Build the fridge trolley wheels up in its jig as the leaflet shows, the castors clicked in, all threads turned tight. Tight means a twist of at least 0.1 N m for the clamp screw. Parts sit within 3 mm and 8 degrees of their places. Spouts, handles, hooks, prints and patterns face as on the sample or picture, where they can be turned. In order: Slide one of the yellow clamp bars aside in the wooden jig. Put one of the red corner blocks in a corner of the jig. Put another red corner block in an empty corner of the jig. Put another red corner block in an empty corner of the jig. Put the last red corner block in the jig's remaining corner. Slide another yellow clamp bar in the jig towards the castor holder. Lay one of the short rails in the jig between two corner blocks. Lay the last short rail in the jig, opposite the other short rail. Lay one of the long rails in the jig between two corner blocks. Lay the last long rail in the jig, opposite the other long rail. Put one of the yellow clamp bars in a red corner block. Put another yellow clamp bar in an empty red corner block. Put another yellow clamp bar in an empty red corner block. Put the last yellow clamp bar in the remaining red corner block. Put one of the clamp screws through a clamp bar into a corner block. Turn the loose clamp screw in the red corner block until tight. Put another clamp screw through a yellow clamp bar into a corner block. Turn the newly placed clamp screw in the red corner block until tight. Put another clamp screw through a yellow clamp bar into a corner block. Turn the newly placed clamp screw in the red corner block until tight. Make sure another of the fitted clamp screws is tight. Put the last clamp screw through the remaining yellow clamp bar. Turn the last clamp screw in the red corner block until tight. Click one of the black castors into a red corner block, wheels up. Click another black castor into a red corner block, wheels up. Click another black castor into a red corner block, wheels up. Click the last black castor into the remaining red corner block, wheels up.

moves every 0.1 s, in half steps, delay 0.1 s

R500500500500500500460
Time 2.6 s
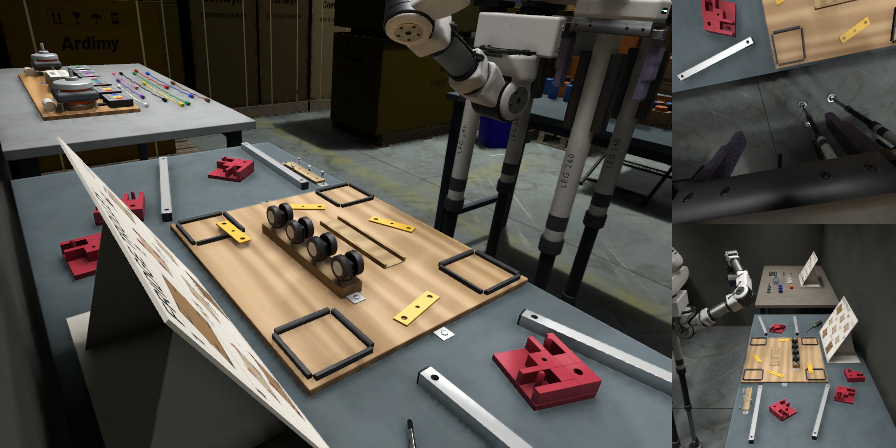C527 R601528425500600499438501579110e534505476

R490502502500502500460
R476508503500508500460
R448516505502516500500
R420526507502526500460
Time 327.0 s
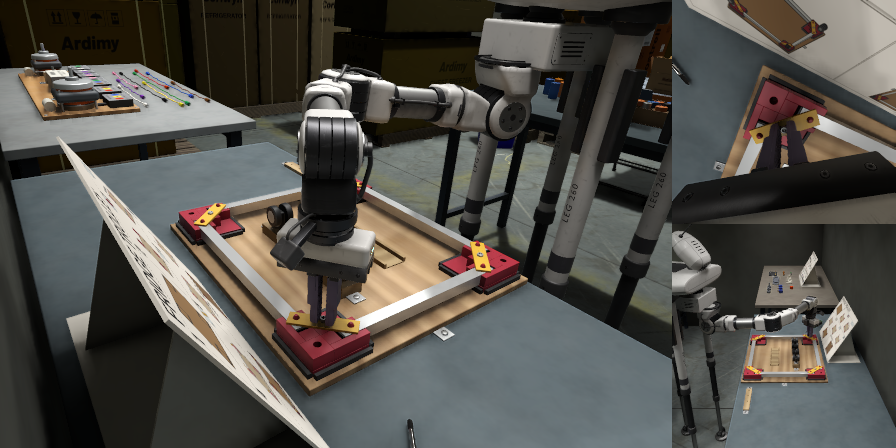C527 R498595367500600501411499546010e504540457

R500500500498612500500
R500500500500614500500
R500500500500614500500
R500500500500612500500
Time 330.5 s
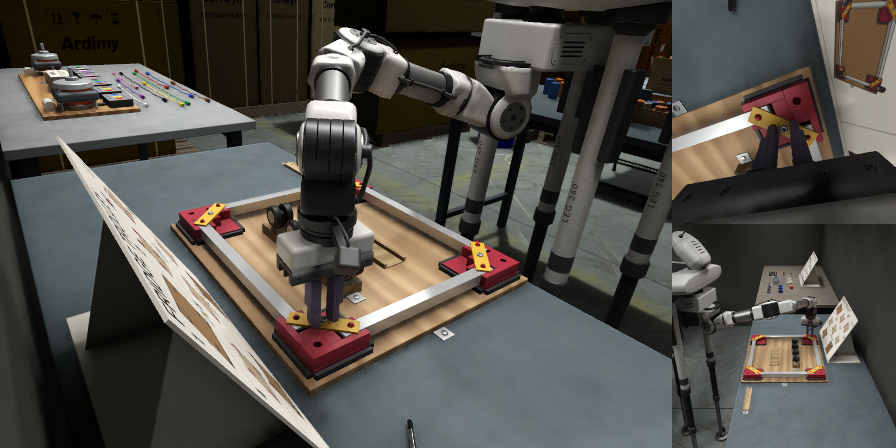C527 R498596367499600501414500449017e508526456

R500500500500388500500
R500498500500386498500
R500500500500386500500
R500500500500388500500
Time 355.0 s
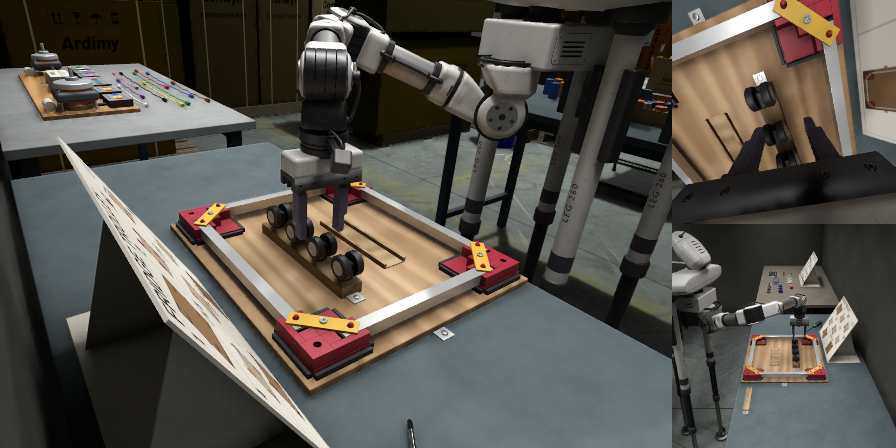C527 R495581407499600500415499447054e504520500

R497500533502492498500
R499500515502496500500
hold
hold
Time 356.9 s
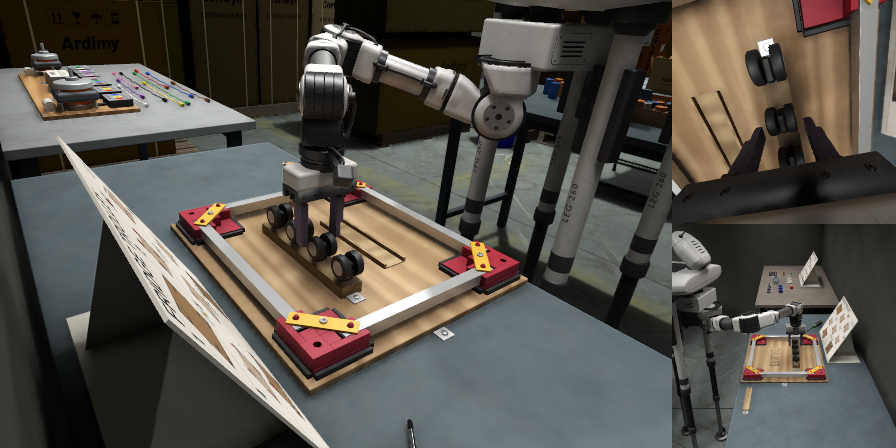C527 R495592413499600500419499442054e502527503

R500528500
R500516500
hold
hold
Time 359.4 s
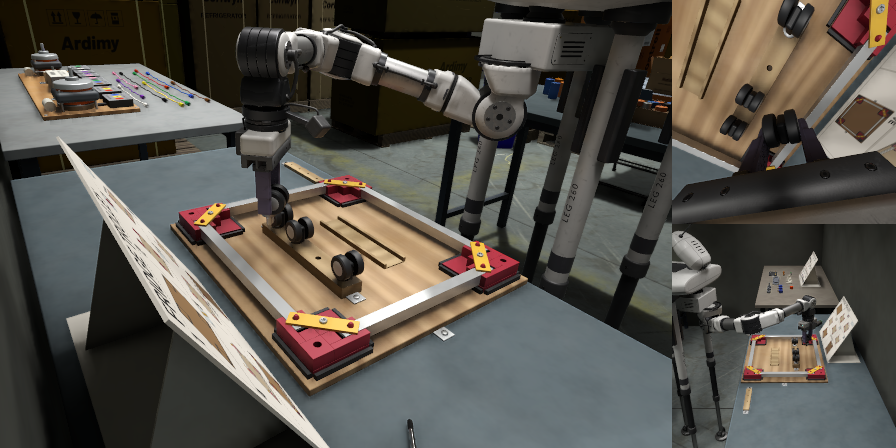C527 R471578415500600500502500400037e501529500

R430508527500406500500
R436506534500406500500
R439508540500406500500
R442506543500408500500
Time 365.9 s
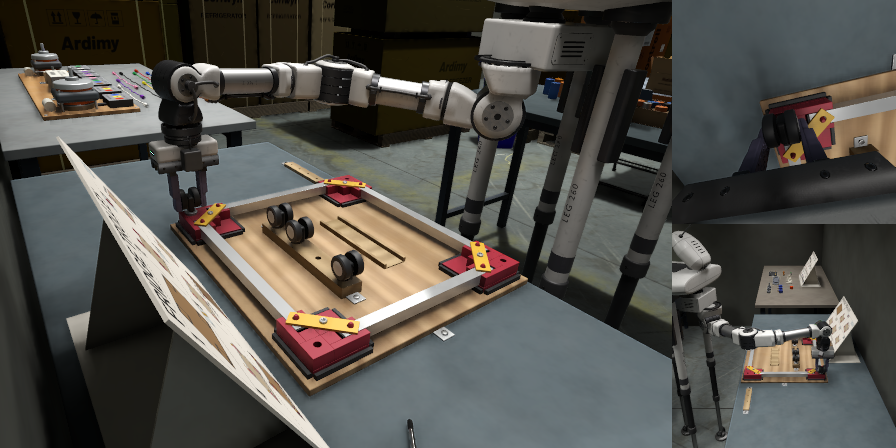C527 R433594448499600500582500558041e500543509

hold
hold
R500498500
R500486500
R500468500500500500504
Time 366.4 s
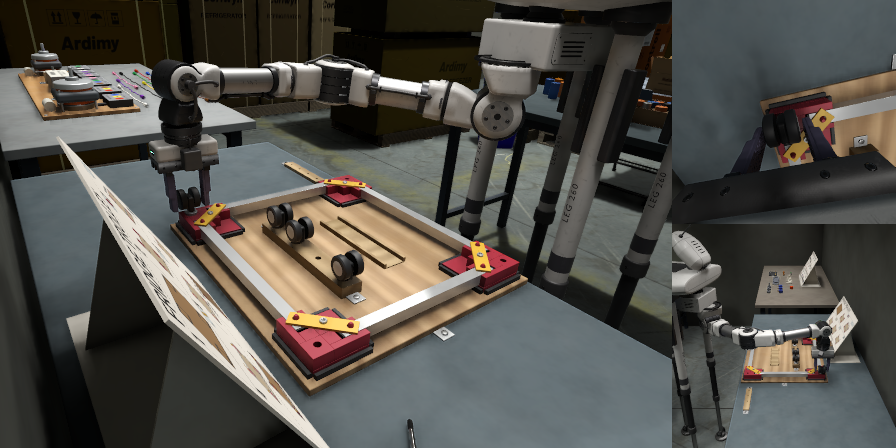C527 R433593448500600500582500558050e500543508

R500454500
R504448499500508500500
R514460499500534500500
R527476502500564500500e504492518
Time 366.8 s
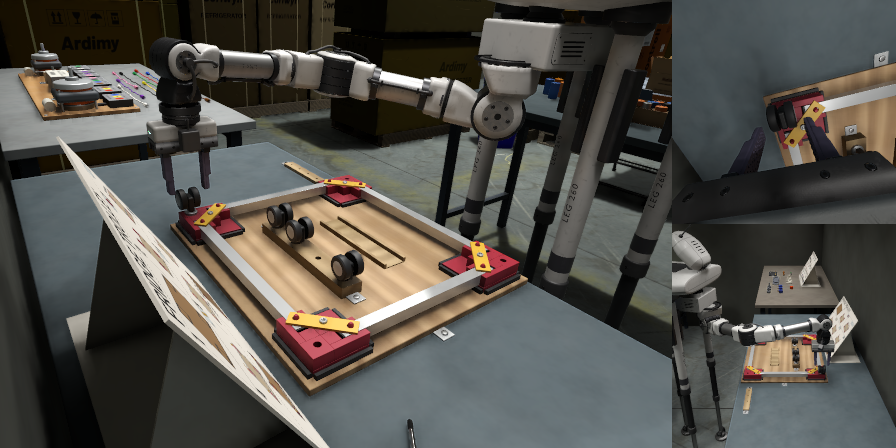C527 R434583448499600500587500549054e501538508

R533490503500584500500
R537494502500592500500
R539496502500594500500
R537498502500594498500
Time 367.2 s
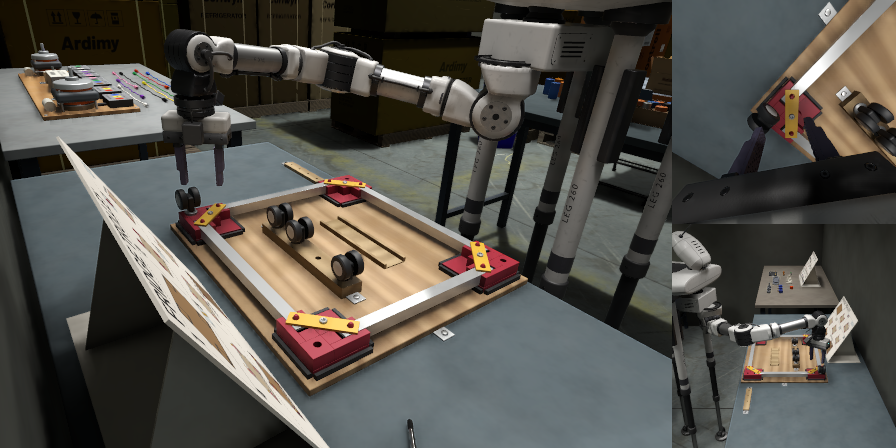C527 R442581449499600501599501487054e503537514

R537500502500594498500
R539500502500596500500
R538500504500596500500
R537500502500596500500e512496526
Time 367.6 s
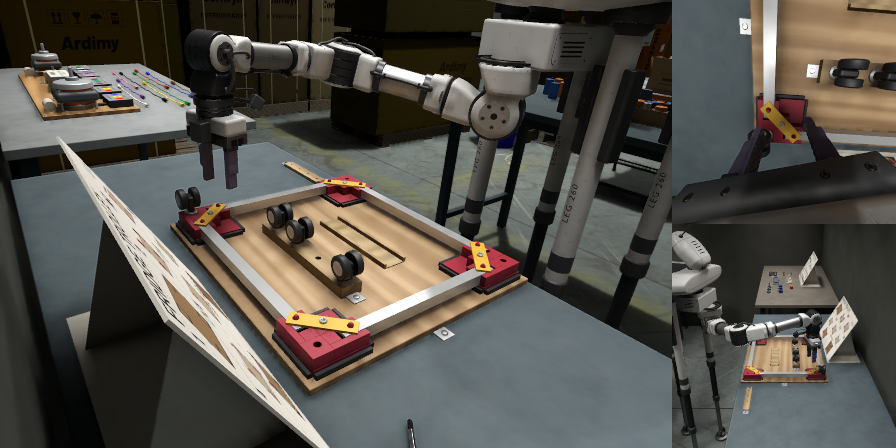C527 R450581449499600500567501426054e505535520

R537502502500594500500
R539502502500594500500
R537502502500596500500
R537504502500596498500
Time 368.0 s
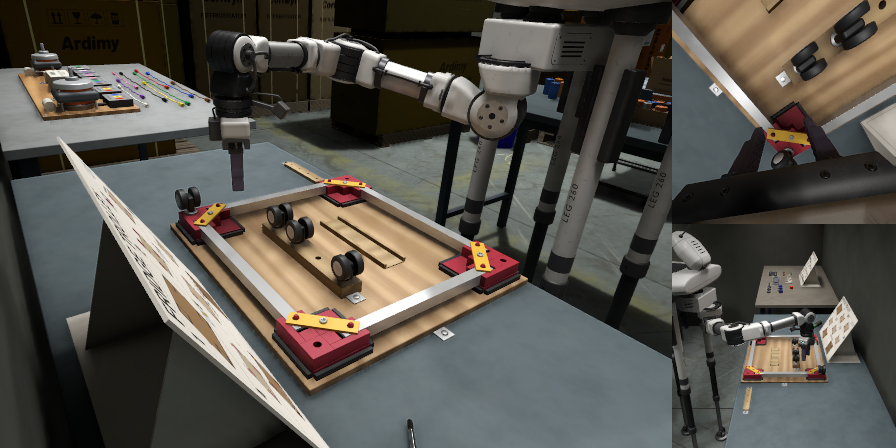C527 R458581450499600500504501400054e507533525

R537508502500596498500
R537510502500594500500
R537516502500590500500e512494520
R535524503500584500500
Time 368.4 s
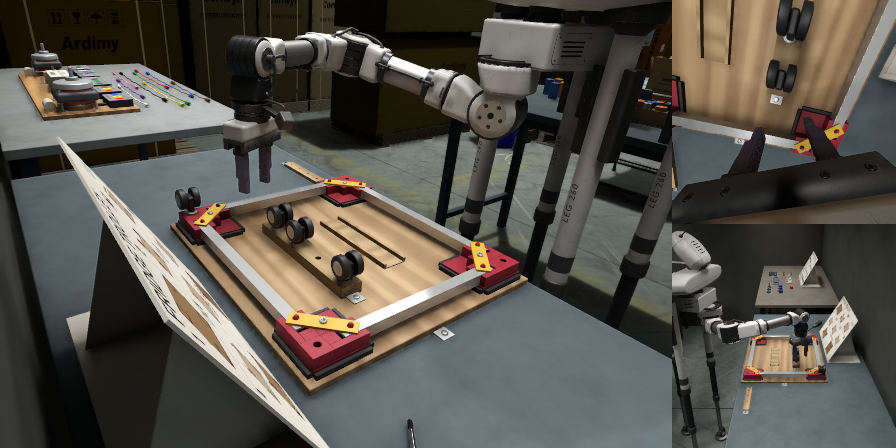C527 R466584450499600500440500420054e510530529

R523528503500560500500
R513526501500534500500
R504516499500514498500
R502506500
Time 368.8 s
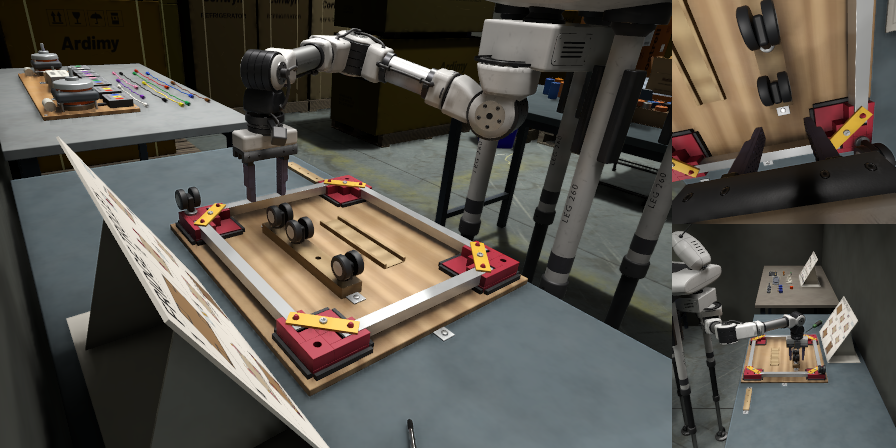C527 R469589451499600500419500442054e511530531

R500502500500500500500
hold
R500500500
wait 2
R506494491
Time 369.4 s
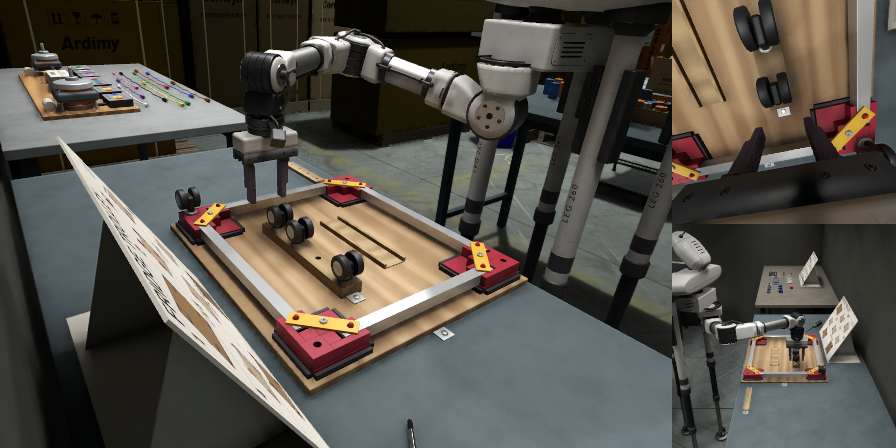C527 R469589451499600500419500442054e511530531

R514488479
R525484462500498500500
R531488455
R524506466
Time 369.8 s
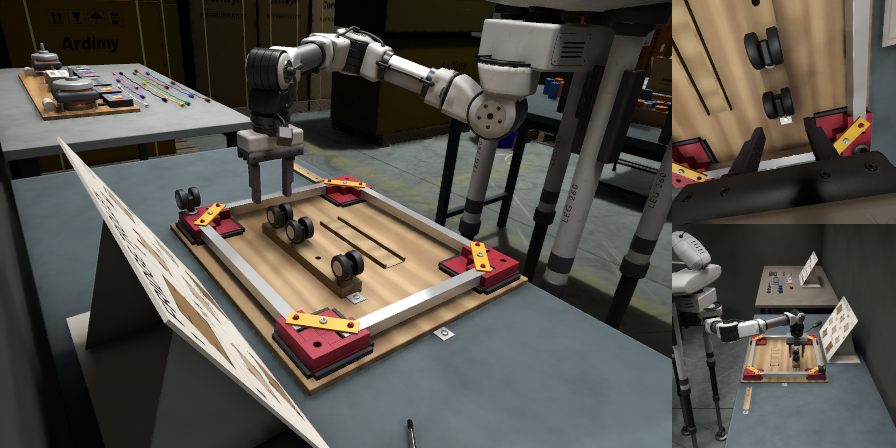C527 R474586444499600500419500441054e510528527

R509526486
R502536498
R500536502
R500532500
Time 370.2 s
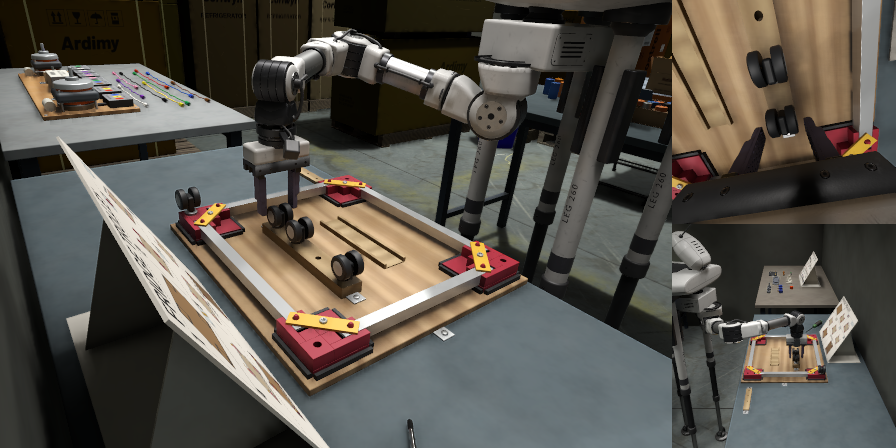C527 R475593442499600500419500441054e508531526

R500526500
R500516500
hold
hold
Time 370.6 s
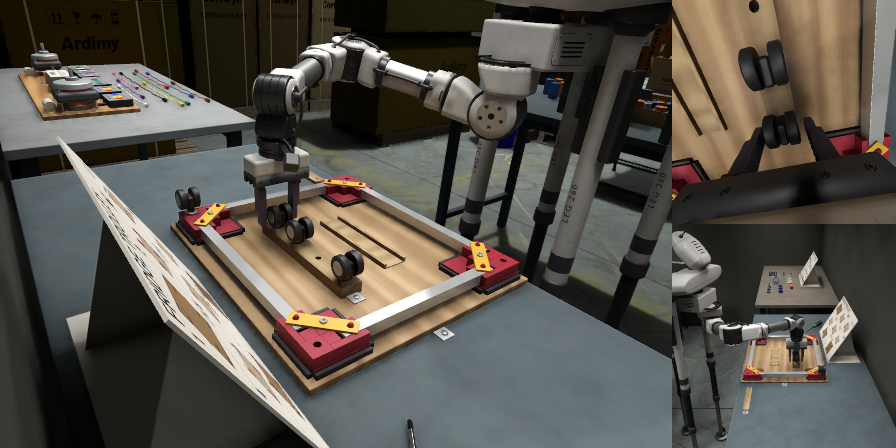C527 R475596442499600500419500441054e508533526

R500500500500498500460
R500500500500498500460
R500500500500500500460
hold
R500500500500500500460
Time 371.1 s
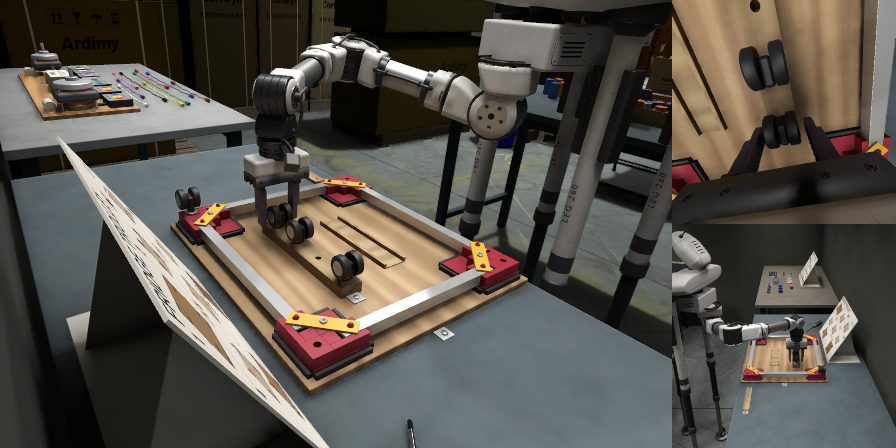C527 R475596442499600500419500441042e508533526

R500500500500500500462
hold
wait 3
R500484500
R500466502500498500500
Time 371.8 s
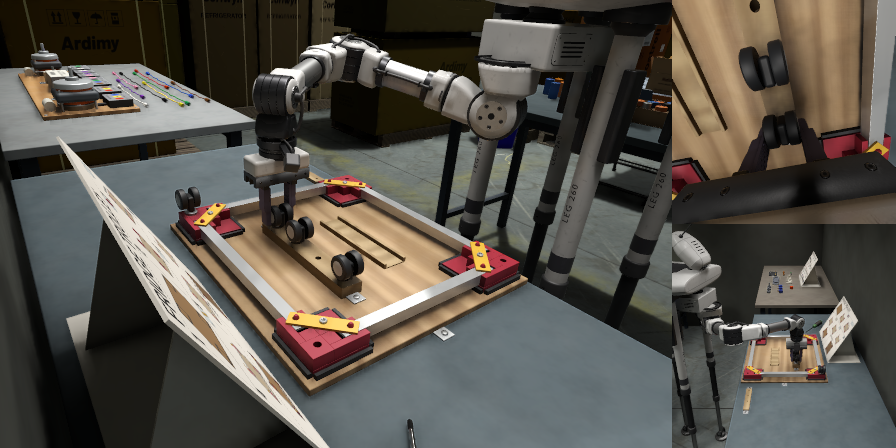C527 R475595442499600500419500441038e508532526

R507446513500490500500
R517440531500480500500e520480528
R535444560500458500500e535492558
R551458587500436500500e552500583
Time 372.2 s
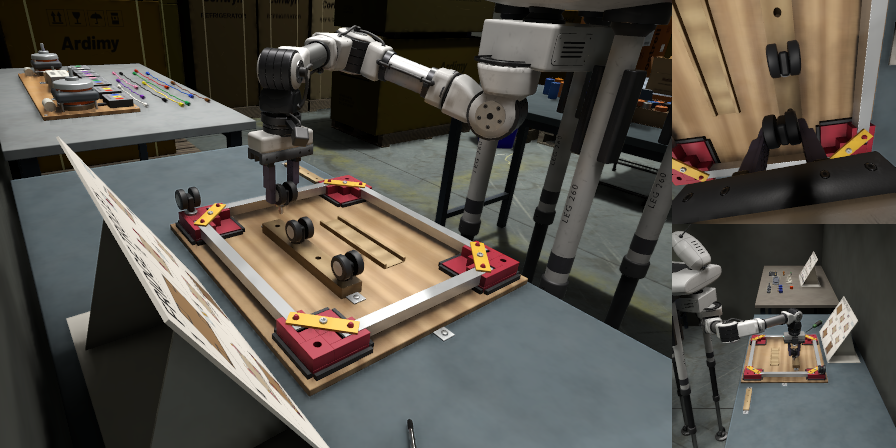C527 R479584449499600500430499428038e513528533

R561474604500424500500
R564484607502420498500
R566492609502420498500
R566496609502418498500
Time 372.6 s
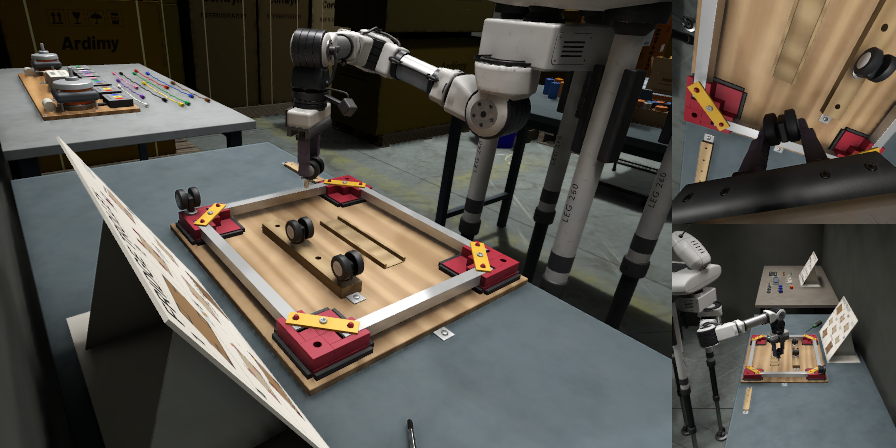C527 R492580471499600500480500402038e528532554

R566500611500418500500e608524583
R564502609500420498500e619518577
R560506600500426498500e620508562
R553510587502436500500e612504548
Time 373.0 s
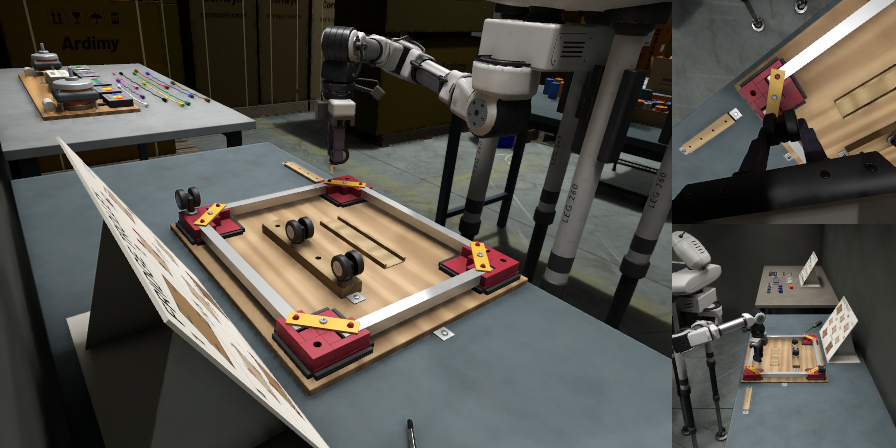C527 R505580494499600500537500407038e552536570

R538514562502454500500e580510530
R522514536500472498500
R507510515500488498500
hold
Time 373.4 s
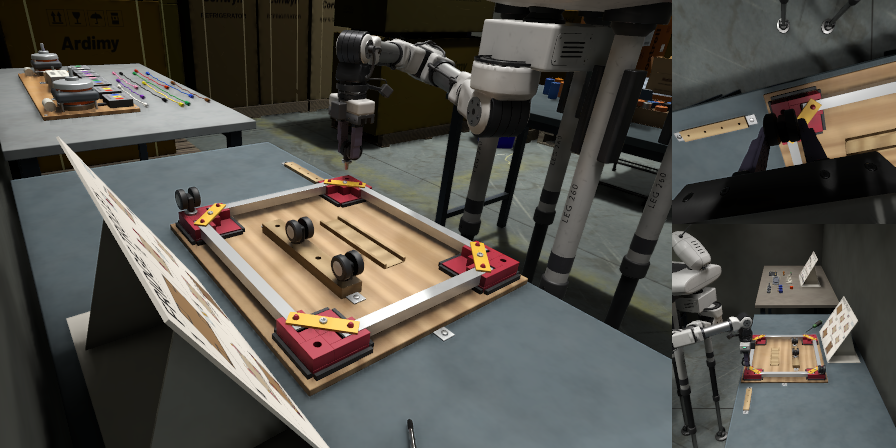C527 R510583504500600500558500418038e564539575

R500500500
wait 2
R502508502
R507518505
R505520505
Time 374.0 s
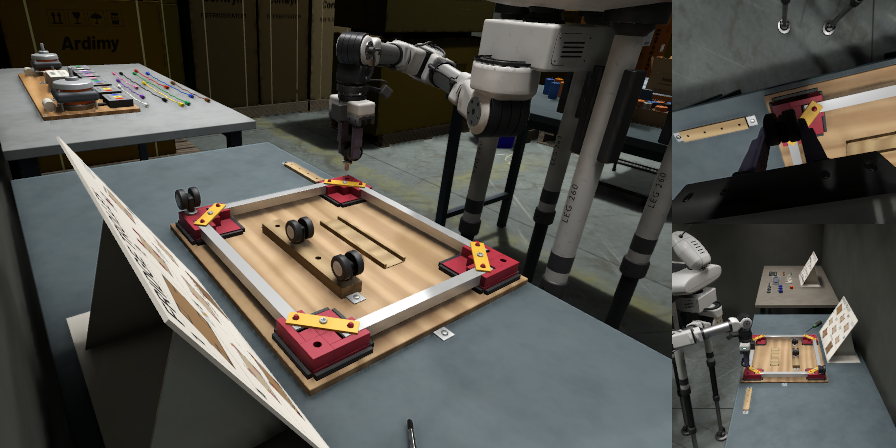C527 R511584504500600500558501418038e565540575

R502516502
R500512500
R500510500
R500506500
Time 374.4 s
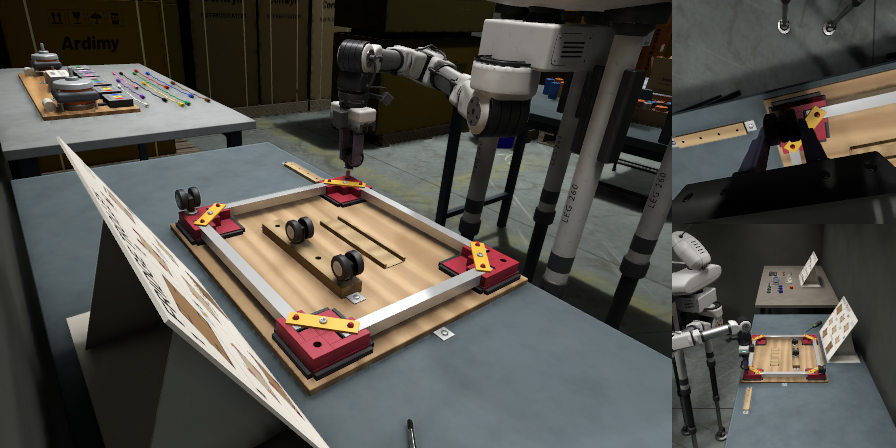C527 R511587504500600500558501418038e566542576

R500506500
R500508500
R500510500
R502510500
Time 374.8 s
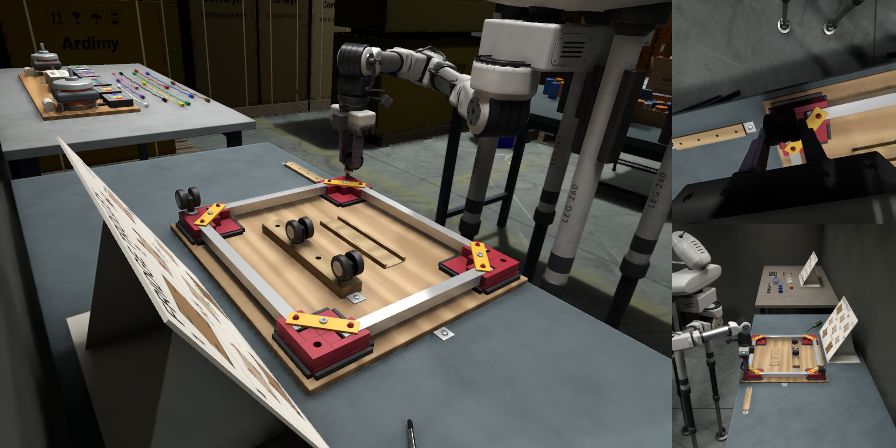C527 R511589504499600500558501418038e566542576

R500510502
R502506502502500498500
hold
hold
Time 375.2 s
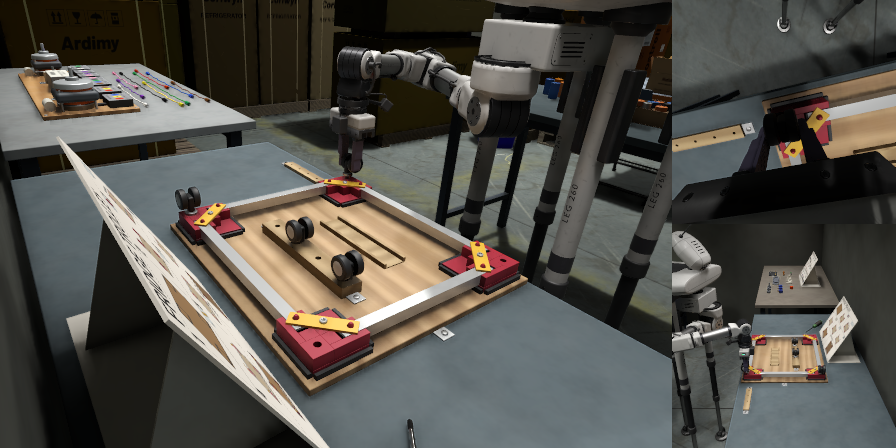C527 R511591504500600500558500418038e566543576

hold
R500506502
R500512502
R500516502
R502518502
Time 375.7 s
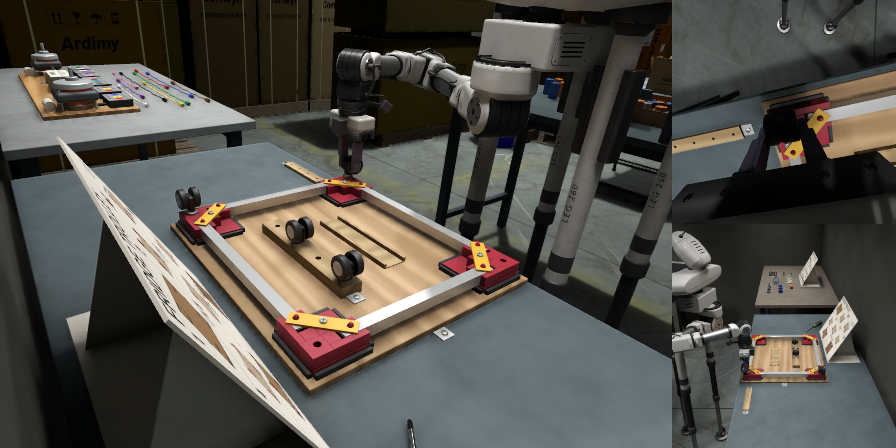C527 R511592504500600500558500418038e566544576

R502518502
R503524503
R503530503
R503534503
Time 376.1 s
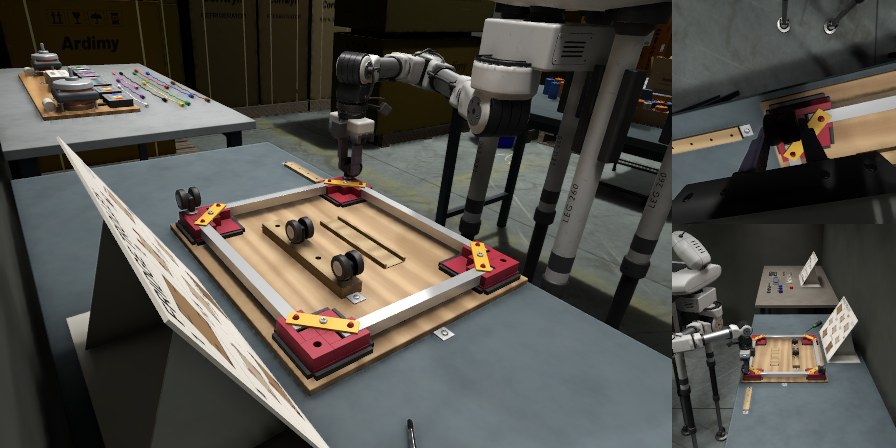C527 R511593504499600500558501418038e565544576

R503532503
hold
hold
hold
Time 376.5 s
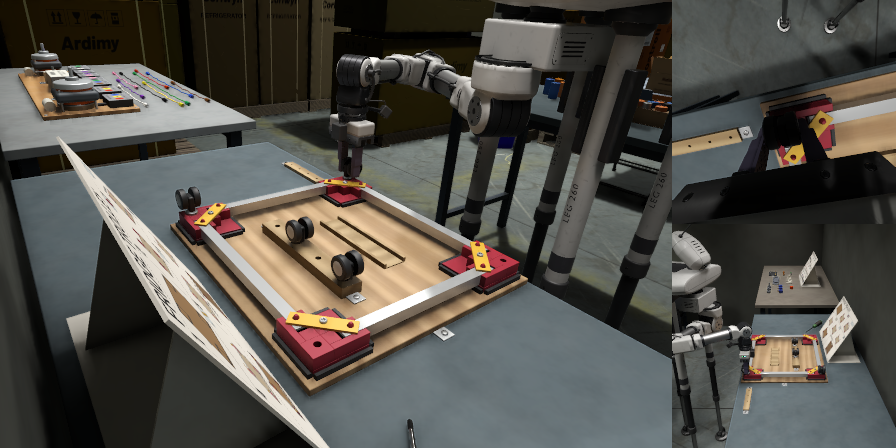C527 R511594504499600500558501418038e565545576

R503520503
R503516503
R503510503
R503504503
R502498502
R502496502
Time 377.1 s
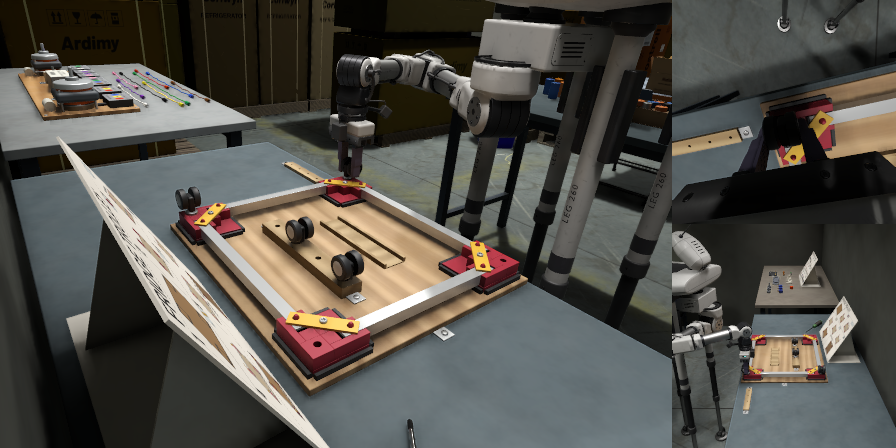C527 R511594504499600500558501418038e565544576

R503494503
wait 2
R502498502
R502500502500500500513
hold
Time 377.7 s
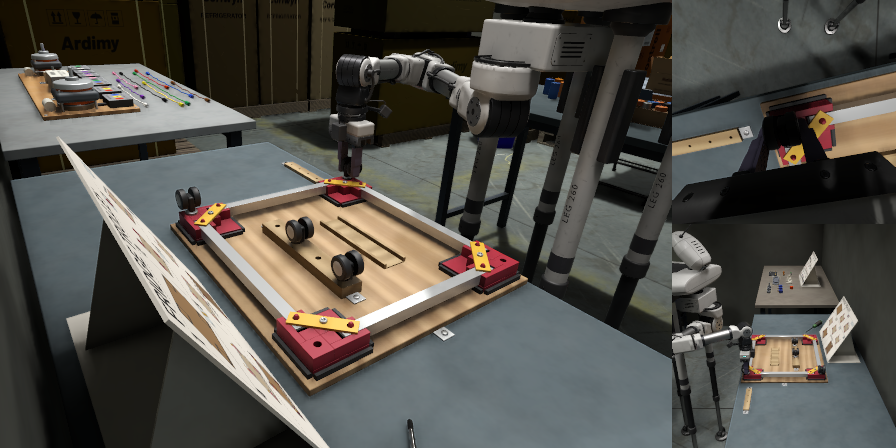C527 R511594504500600501558501418038e565544576

hold
R502500502
R500498502
R500486500
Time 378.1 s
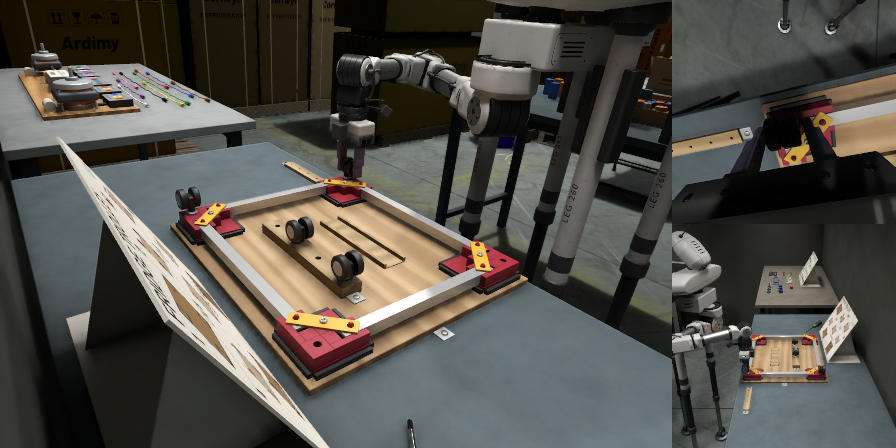C527 R511594504500600501558501418051e566544576

R500470500500500500504
R500454500
R497446495500502500500
R486454470500518500500
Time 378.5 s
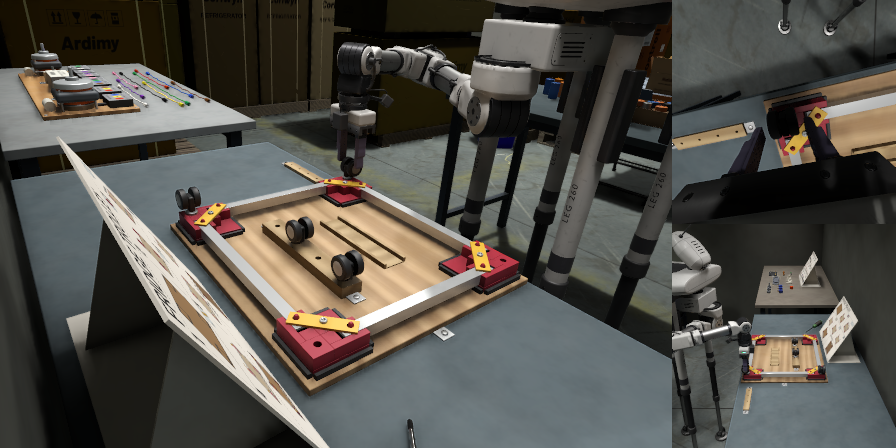C527 R511585504500600501557501418055e565539575

R471468441500540500500
R457486415500558500500
R450500398500570500500
R446510389500574500500e386456426
